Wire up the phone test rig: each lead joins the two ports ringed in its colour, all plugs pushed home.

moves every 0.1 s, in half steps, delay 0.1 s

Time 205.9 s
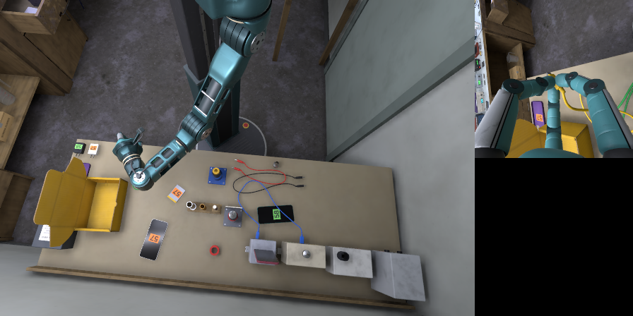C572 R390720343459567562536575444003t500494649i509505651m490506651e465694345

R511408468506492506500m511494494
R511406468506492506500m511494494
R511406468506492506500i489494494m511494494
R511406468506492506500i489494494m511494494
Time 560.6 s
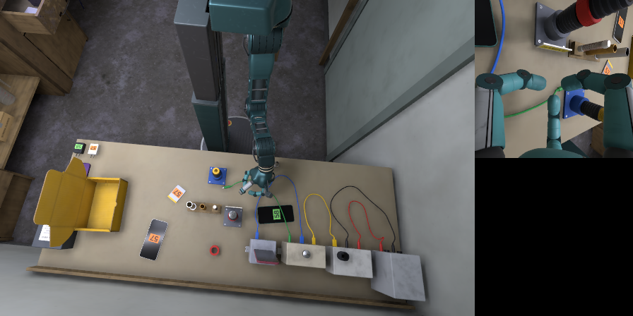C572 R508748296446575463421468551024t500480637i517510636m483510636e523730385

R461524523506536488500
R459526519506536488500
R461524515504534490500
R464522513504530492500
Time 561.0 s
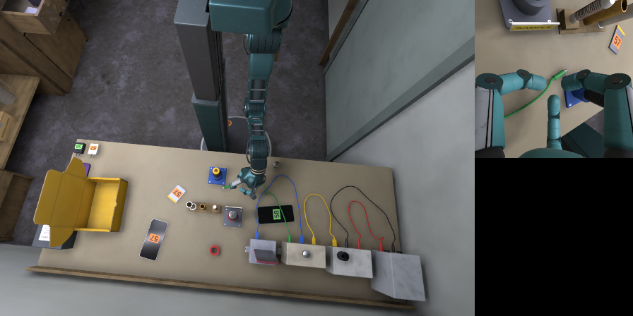C572 R499754301445582481434472570024t500480637i517510636m483510636e521730384

R470518511504526492500
R480512507502518494500
R490506504500510496500
R496504502
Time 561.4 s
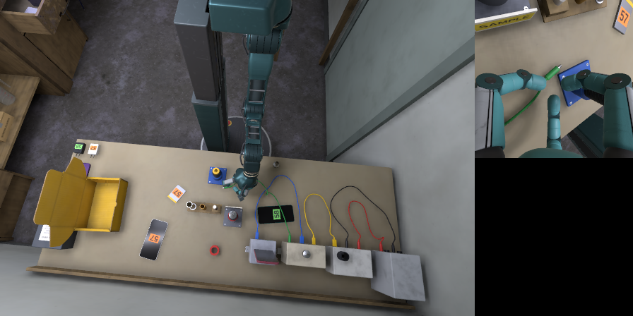C572 R494757304447585492445473580024t500480637i517510636m483510636e520730382

hold
R500500500
hold
R498500500
R492510500
R486520498
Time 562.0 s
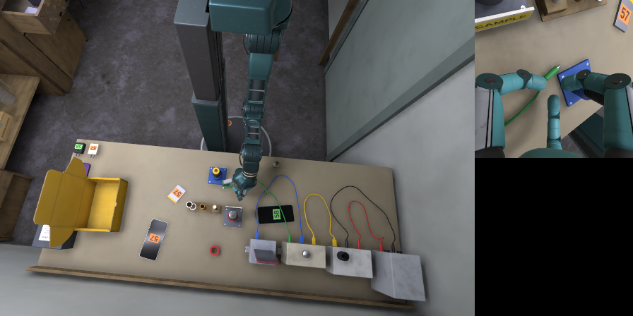C572 R493758304448585492446474580024t500480637i517510636m483510636e520730383

R482526499
R480528499500498500500
R486526498
R494522500
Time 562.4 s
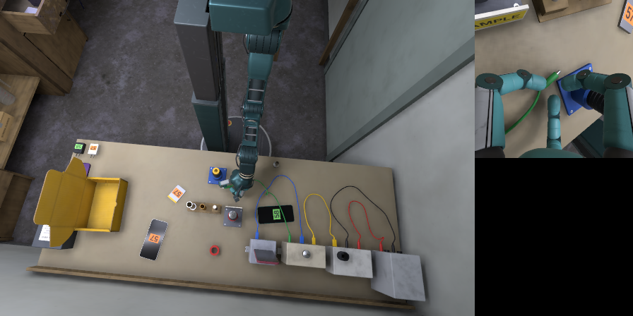C572 R490763303448585492446474580024t500480637i517510636m483510636e519730384

R498518500
R498516500
hold
hold
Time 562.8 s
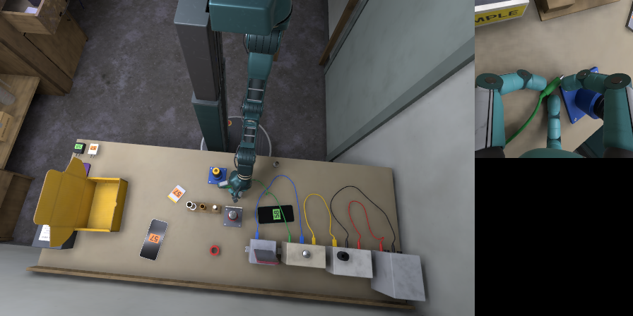C572 R489766303448585492445474579024t500480636i517510636m483510636e519730385

Rm499500501
hold
Rt500503500i498499500m501499501
Rt500505501i496498501m503498501
Rt500505500
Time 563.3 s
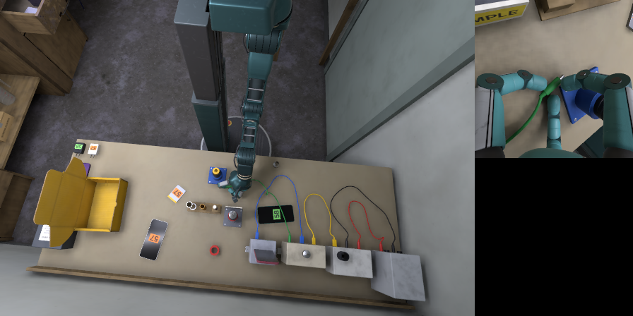C572 R489767303448585492445474579022t500481636i516509636m483510636e519730385

Rt500504500i496498500m504498500
R498506498500500502500t500504500i495497500m504498500
Rt500504500m504498500
Rt500504500i497498500m504498501
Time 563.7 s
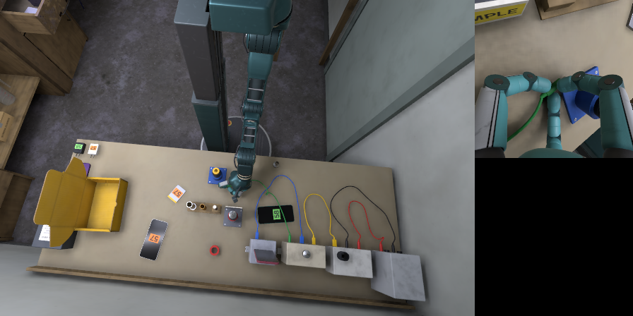C572 R489767303448585493445473579011t500487637i511507637m487508636e519730384

Rt500501498i498499498m502499498
Rt500502497i497498497m504497496
Rt500503496i497498497m505497495
R500504500i498499499
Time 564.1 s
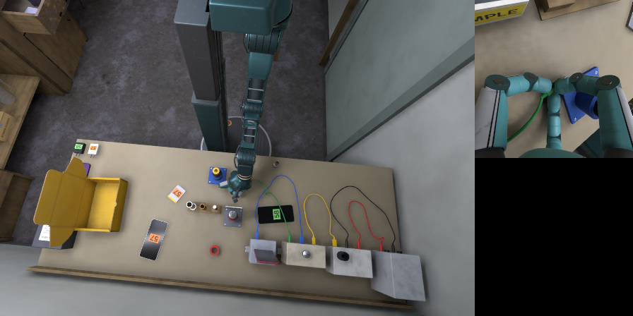C572 R489767303448585493445473579009t500487636i509505635m487507636e519730384

R500496500
R500488500i500500502
R504478500t500502498i501501502m504497497
R510470502i502501502m503497497
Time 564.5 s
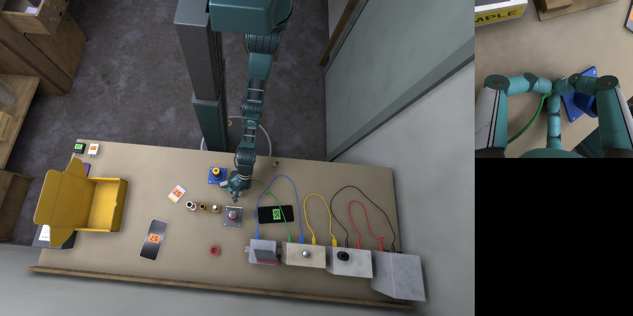C572 R489765303448585493445473579008t500487636i508505635m487507636e519730384

R512470502m503497497
R510476502m503497498
R506486502t500502499m503497498
hold
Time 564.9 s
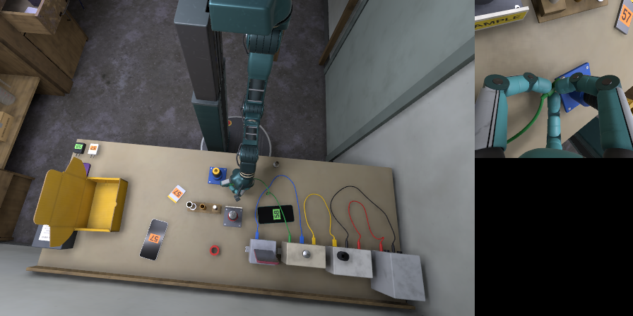C572 R491760304447585492445473579009t500487636i510506636m487507636e520730383

hold
Rm503497497
hold
R502500498t500503498i499499499m504496496
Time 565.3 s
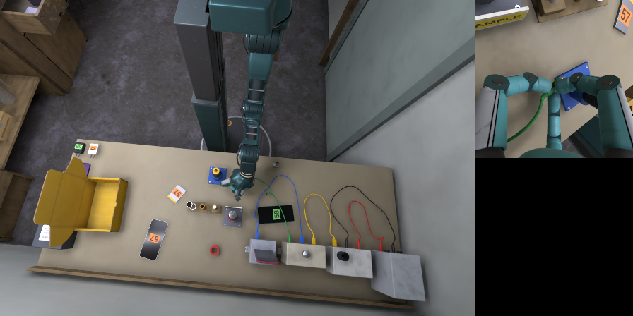C572 R491759304447585492445473579009t500487636i510506636m487507636e520730383

R506498498500496500500t500504497i497498498m505495495
R512494498498490502500m505495495
R520488497498482506500t500505497m506495495
R530486497496476508500i499499500m506494495
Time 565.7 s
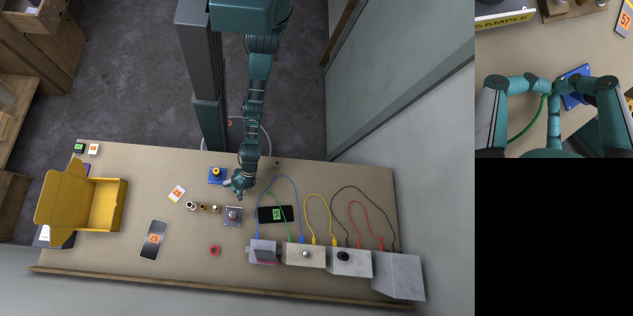C572 R493758303447584489442473577008t500487636i508505634m487507636e520730384

R538484497494470510500m506494495
R542480495494466510500i500500501m506494495
R544480492496464510500m507494494
R542480491496464510500m507494494
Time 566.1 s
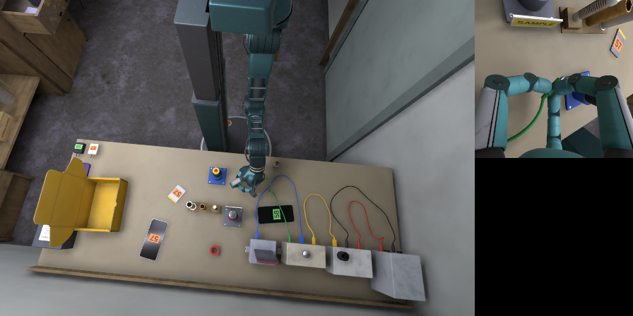C572 R501754302445579474428471562008t500488636i508505634m487507636e521731388

R542482489494464510500i500500501m507494494
R541486485494464510500t500505496m507493494
R545488478494464508500m507493494
R545486472494464506500m507493494
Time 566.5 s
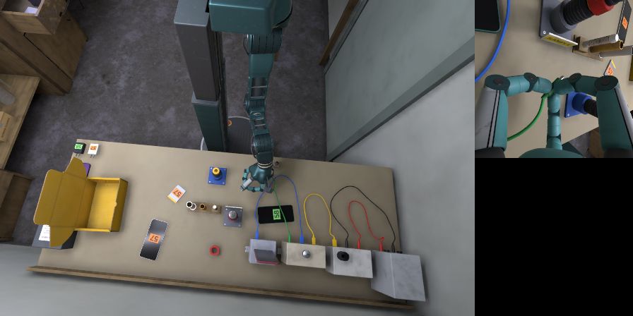C572 R510751298449574456416466542008t500488636i508505635m487507636e522731390

R545488468496464502500i500500501m507493494
R543492467496464502500m507493494
R543496465496462502500m507493494
R541498463496462502500m507493493
